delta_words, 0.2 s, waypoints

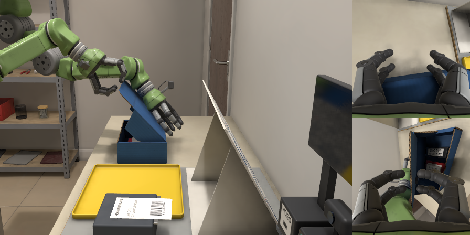R -174 229 1110, 77 64 4, -64 77 -3, 22, tips 19 -19 131, 18 19 130, -18 19 130, -18 -19 131. L 0 383 1168, 62 76 -18, -8 -16 -98, 76, tips 18 46 146, 18 -46 147, -18 -46 146, -18 46 146. Base. Camera 456, 0 29 96, 100 -1 0

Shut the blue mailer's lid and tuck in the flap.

R right 11 down 5 away 1 tipaway 0 close 10t500505500i500495500m500495500r500506499 L left 2 down 3 tipaway 0 open 23t500512500i500488500m500488500r500513500 B500500500
